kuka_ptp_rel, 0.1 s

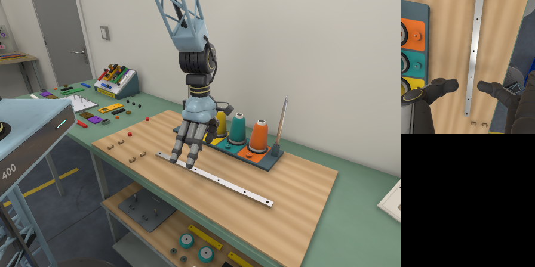R joints -1 34 30 123 -44 31 -172, 568 217 120, 8 -5 -100, -55 -83 0, 37, tips 0 -32 158, 30 125 157, 0 29 160, -30 122 159. Torso joints 592. Base. Camera 531 -416 526, 3 87 -49, 100 -3 2

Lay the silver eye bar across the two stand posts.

PTP_REL {A1 2.61, A2 2.75, A3 1.70, A4 -0.36, A5 -2.64, A6 -0.13, A7 1.36}
GRIP(36.9)
